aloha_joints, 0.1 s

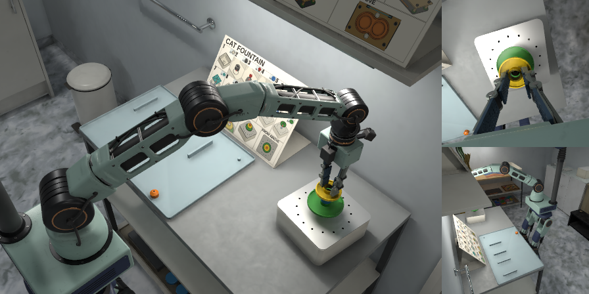R joints 22 56 -7 52 6 72 -20, 627 -283 209, 0 0 -100, -14 -99 0, 28. Torso joints 416. Base. Camera -137 -694 1205, 46 52 -72, 74 -67 -1
[0.390, 0.980, -0.123, 0.907, 0.109, 1.260, -0.356, 0.21, 0.416, 0.000, 0.000, 0.000]

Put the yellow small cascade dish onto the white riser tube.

[0.390, 0.984, -0.122, 0.915, 0.110, 1.247, -0.357, 0.14, 0.416, 0.000, 0.000, 0.000]
